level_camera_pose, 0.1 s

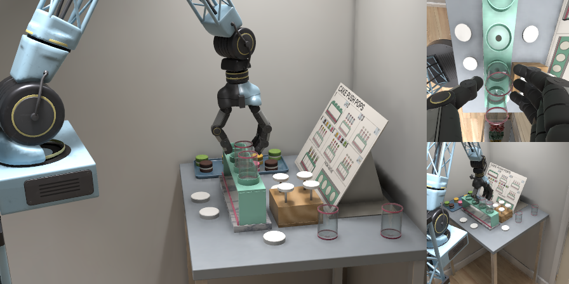R 55 566 1597, 5 100 0, 99 -5 10, 58, tips 0 -41 176, 30 37 178, 0 41 178, -30 37 178. Base. Camera 761, -1 33 94, 100 4 0
R514642649505600500599495510058t500500500i500500500m500500500r500500500 B500500500

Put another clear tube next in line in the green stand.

R514641649505600500599495510058t500498500i500503500m500499500r500503500
